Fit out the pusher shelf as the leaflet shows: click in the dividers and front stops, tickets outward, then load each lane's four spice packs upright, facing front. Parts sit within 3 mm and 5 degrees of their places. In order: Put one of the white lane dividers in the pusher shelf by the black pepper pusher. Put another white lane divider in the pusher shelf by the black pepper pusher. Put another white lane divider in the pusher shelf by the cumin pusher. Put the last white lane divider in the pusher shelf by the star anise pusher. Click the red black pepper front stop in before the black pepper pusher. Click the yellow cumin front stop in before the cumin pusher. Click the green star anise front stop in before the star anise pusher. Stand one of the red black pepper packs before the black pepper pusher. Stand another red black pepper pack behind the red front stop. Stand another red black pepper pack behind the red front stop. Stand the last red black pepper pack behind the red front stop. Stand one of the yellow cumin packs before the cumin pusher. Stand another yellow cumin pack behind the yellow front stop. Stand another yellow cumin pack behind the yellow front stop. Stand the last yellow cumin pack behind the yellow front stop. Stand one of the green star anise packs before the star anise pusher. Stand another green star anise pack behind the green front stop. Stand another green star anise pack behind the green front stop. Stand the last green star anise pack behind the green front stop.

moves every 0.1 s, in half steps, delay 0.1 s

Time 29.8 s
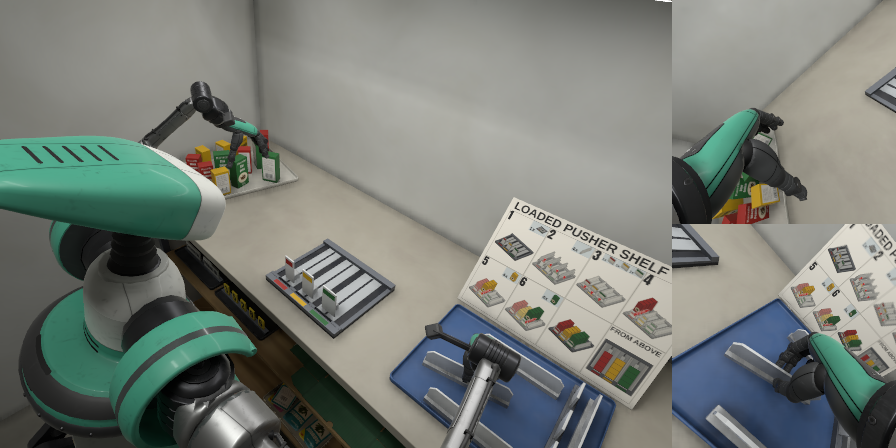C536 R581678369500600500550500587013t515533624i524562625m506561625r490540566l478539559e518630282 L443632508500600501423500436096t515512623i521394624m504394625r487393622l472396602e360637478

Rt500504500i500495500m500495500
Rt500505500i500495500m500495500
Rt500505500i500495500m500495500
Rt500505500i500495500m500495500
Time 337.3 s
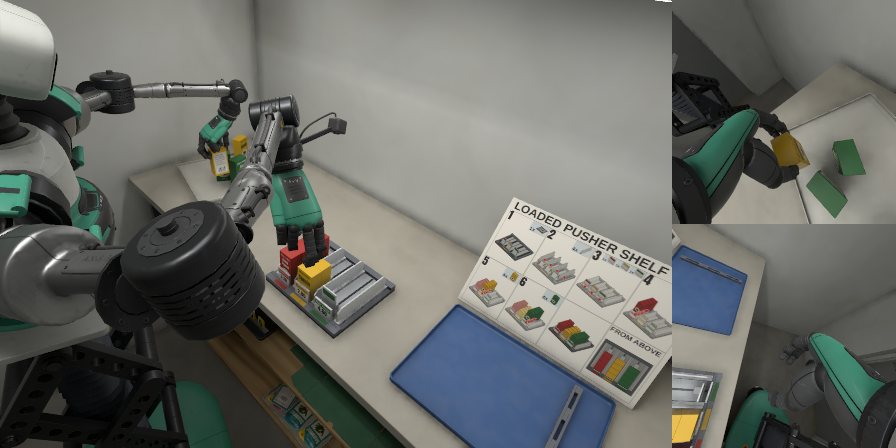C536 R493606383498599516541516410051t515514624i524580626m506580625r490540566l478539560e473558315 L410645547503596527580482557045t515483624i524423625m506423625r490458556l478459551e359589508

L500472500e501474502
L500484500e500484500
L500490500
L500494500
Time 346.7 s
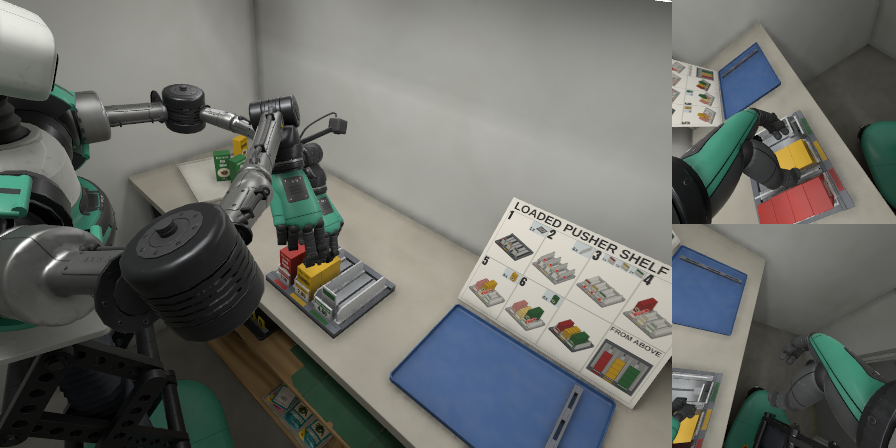C536 R493606383498599517541516410051t515514624i524580626m506580625r490540566l478539560e473559316 L496647428479598504430482569055t515489624i524418625m507418625r490460566l478461560e415587480

B527527483
B527527483
B522522486
L497498492 B514514491
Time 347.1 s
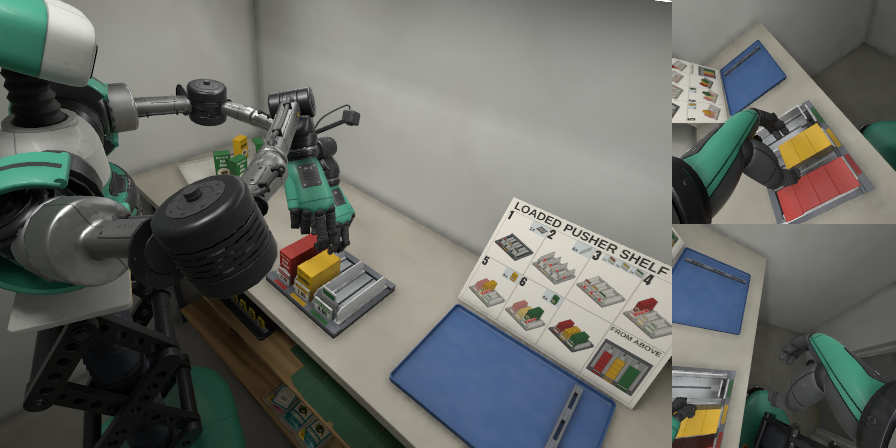C536 R499606395498599516536515408051t515514624i524580626m506580625r490540566l478539560e474559326 L503648440478598504433482572055t515489624i524418625m507418625r490460566l478461560e424587493

hold
hold
hold
hold
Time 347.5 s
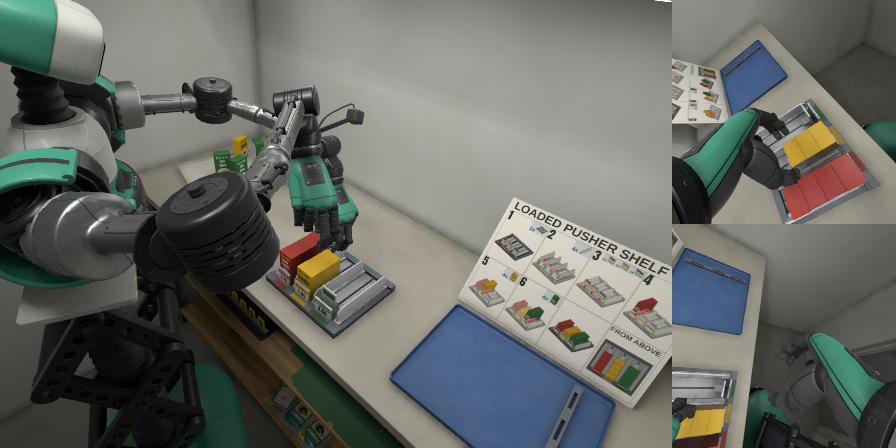C536 R499606394499599517535516408051t515514624i524580626m506580625r490540566l478539560e475558329 L504647440479598505434482573055t515489624i524418625m507418625r490460566l478461560e427587497

hold
hold
hold
hold
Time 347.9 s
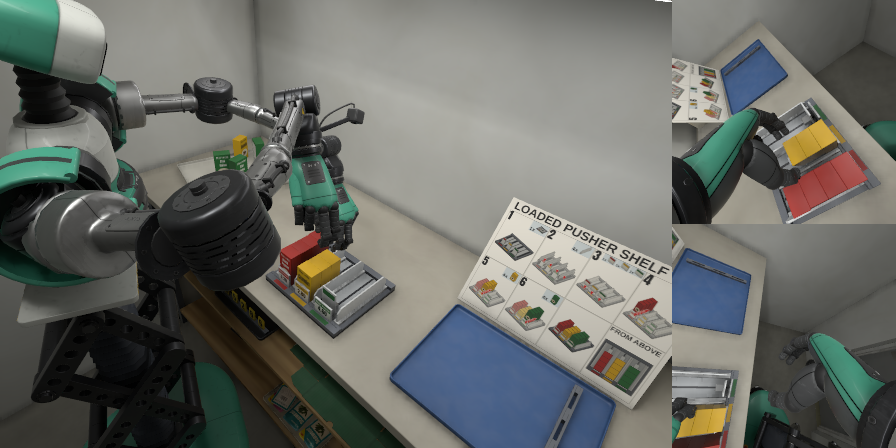C536 R499606396499599516535516408051t515514624i524580626m506580625r490540566l478539560e475559329 L504648441479598505434482573055t515489624i524418625m507418625r490460566l478461560e427587497

L498498524502492499500t500502500i500498500m500498500
L500500557502482499500t500504500i500495500m500496500
L500502587500474500500m500496500
L497502602500470500500i500497500
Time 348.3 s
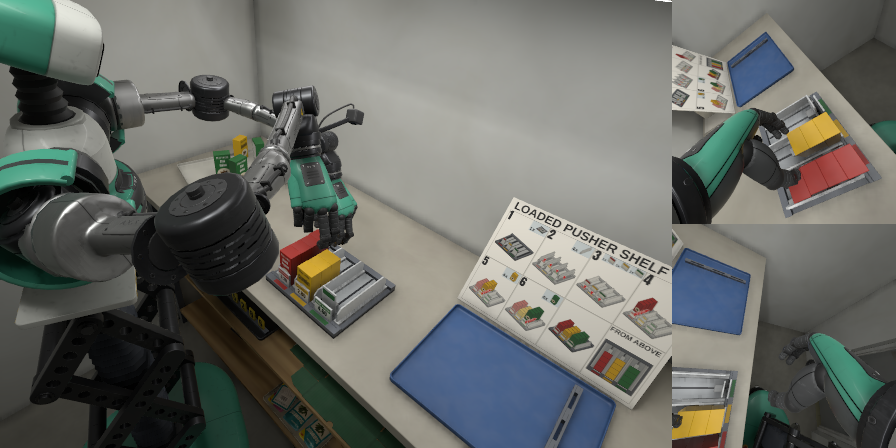C536 R499606395499599517535516408051t515514624i524580626m506580625r490540566l478539560e475559329 L504648448479598504428482567060t515491624i524415625m507416625r490460566l478461560e425587500

L493500608502468499500e454488552
L491500604502468499500e453486548
L487500602502468499500e451490544
L483500605503468498500e453492540
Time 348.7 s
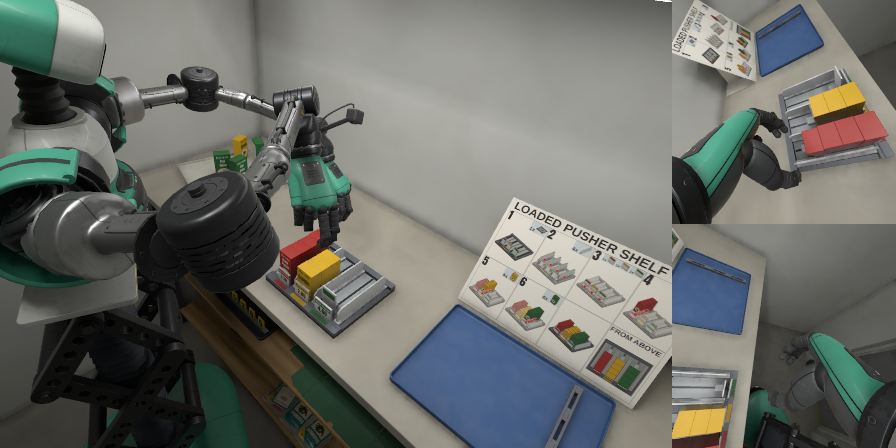C536 R499606395499599516535516408051t515514624i524580626m506580625r490540566l478539560e475559329 L502648471479598499414482547063t515492624i524414625m507414625r490460566l478461560e415586511

L482500606503468498500e450494537
L479500606503468500500e454494532
L475502604503470500500e454496529
L472500603503470500500e450494527
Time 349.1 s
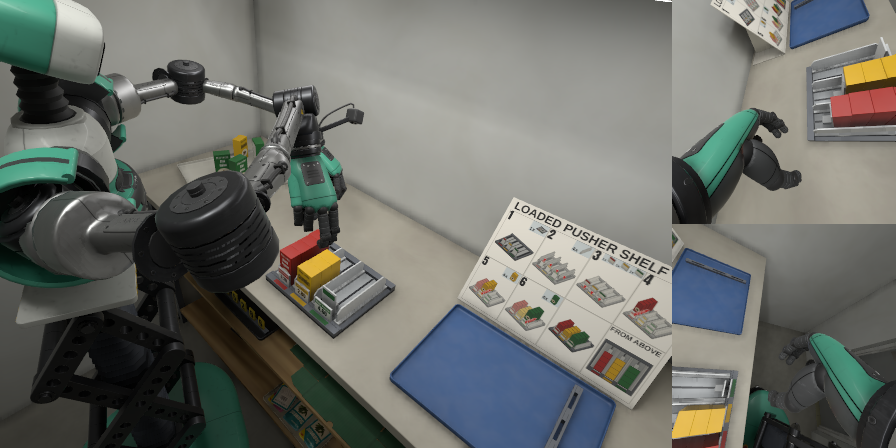C536 R499606395499599516535516408051t515514624i524580626m506580625r490540566l478539560e475558329 L498648494481598496405483525063t515492624i524414625m507414625r490460566l478461560e404584519

L470498600502470499500
L467500600502470499500
L463502600503470500500
L461500599503470500500
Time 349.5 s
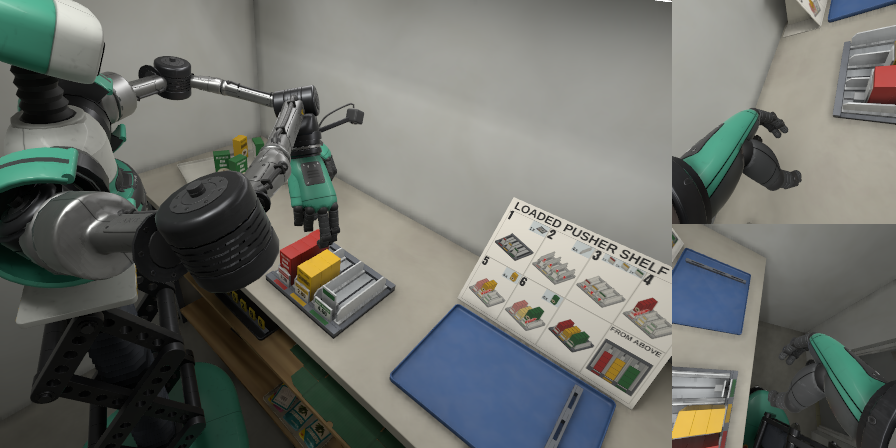C536 R499606395499599516535516408051t515514624i524580626m506580625r490540566l478539560e475558329 L491648516483598493401483502063t515492624i524414625m507414625r490460566l478461560e393584525

L459500598503470500500e454494515
L456500595503472500500e457494512
L453500595503472500500e460496510
L451500594503470500500
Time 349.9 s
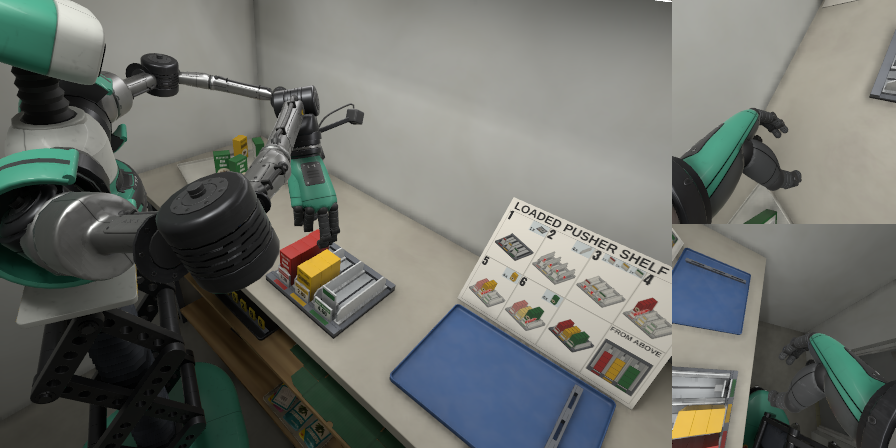C536 R499606395499599516535516408051t515514624i524580626m506580625r490540566l478539560e475559329 L481649537485598491403483480063t515492624i524414625m507414625r490460566l478461560e384583528

L447500592503470500500
L445502591503472500500
L443500590504472502500
L440500587504470502500
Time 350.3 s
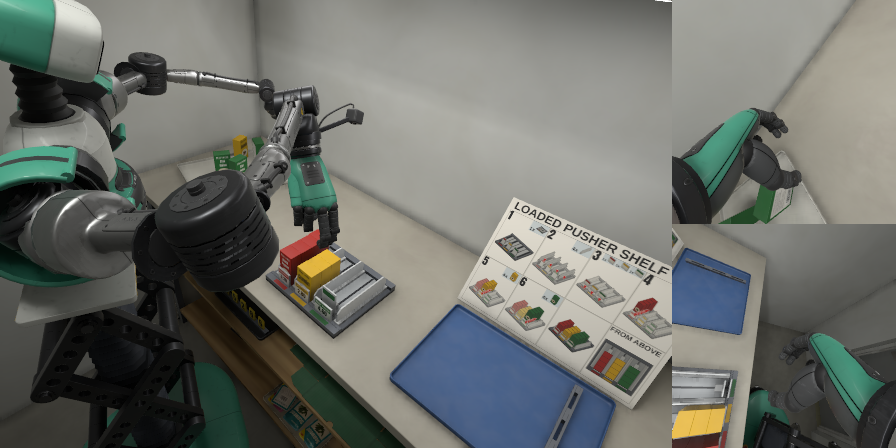C536 R499606395499599516535516408051t515514624i524580626m506580625r490540566l478539560e475558329 L470649557487599489410484459063t515492624i524414625m507414625r490460566l478461560e375583529

L438500584503470500500
L435500583503472500500
L432500583503472500500e471494502
L430500580502470503500
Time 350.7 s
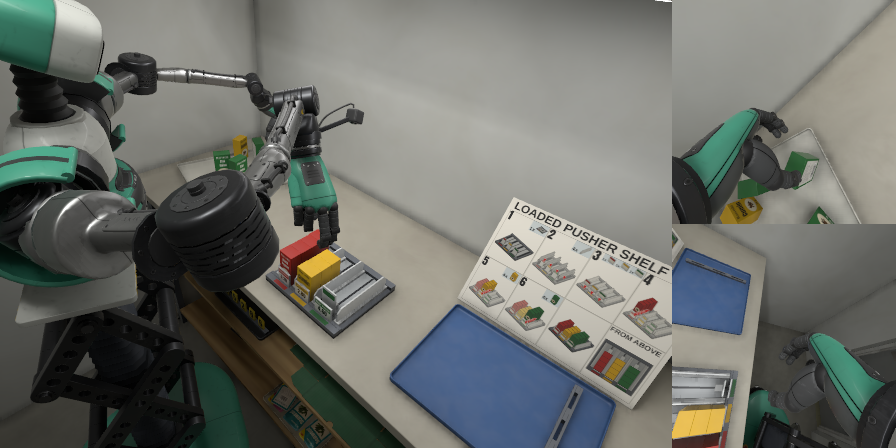C536 R499606395499599516535516408051t515514624i524580626m506580625r490540566l478539560e475558329 L456649576489599488421484440063t515492624i524414625m507414625r490460566l478461560e368584530

L429500578502470503500
L426500575503472500500
L424500572503472500500
L423500570502472503500
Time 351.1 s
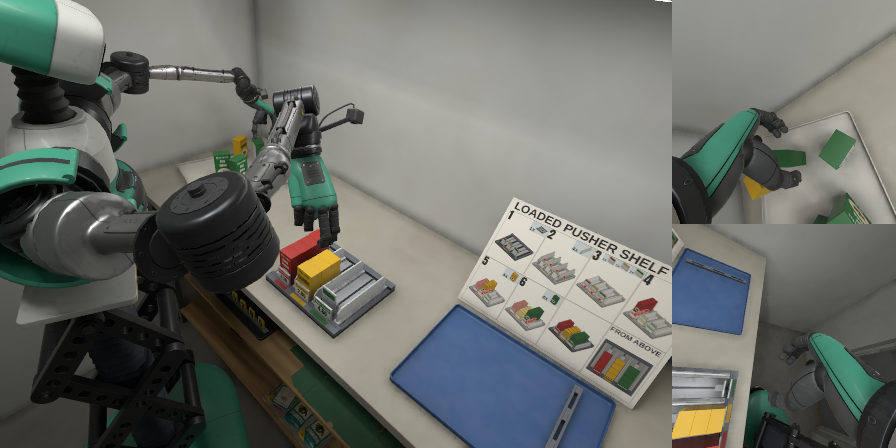C536 R499606395499599516535516408051t515514624i524580626m506580625r490540566l478539560e475559329 L440649592491599487437484424063t515492624i524414625m507414625r490460566l478461560e362584530

L423502567502472503500
L424506562503474500500
L432510553503476500500
L441514544501478502500
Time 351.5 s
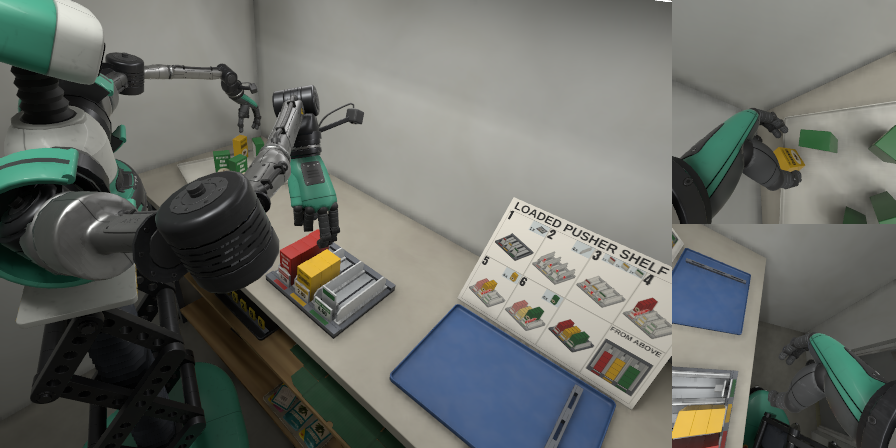C536 R499606395499599516535516408051t515514624i524580626m506580625r490540566l478539560e475559329 L423650606493599487454485413063t515492624i524414625m507414625r490460566l478461560e359584530

L454518532501484502500
L467516522501490502500
L479512516501494502500
L489506508501496502500
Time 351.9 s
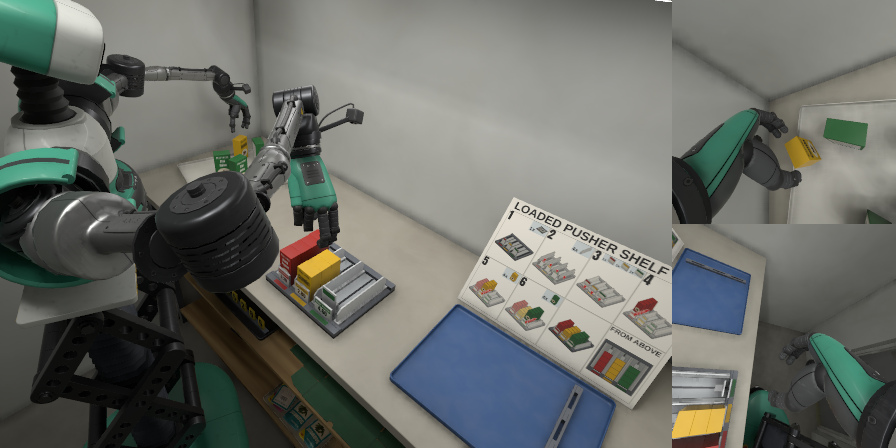C536 R499606395499599516535516408051t515514624i524580626m506580625r490540566l478539560e475559329 L414654613493599486463485408063t515492624i524414625m507414625r490460566l478461560e359586530

hold
L497502500
hold
hold
